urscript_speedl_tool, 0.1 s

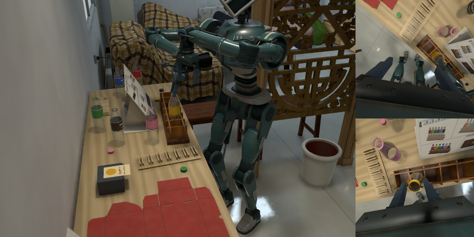R -53 732 1622, -29 95 -6, -19 0 98, 44. L 22 591 1475, 0 100 0, -62 0 78, 110. Base. Camera 971, -2 48 88, 100 4 0

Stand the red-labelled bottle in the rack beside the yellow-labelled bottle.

speedl(in_tool([0.004, -0.002, -0.020, 0.00, 0.00, 0.00]), a=5) # right
rq_move(154) # right
speedl(in_tool([0.000, 0.000, 0.000, 0.00, 0.00, 0.00]), a=5) # left
rq_move(0) # left
set_base([0.000, 0.000, 0.00])
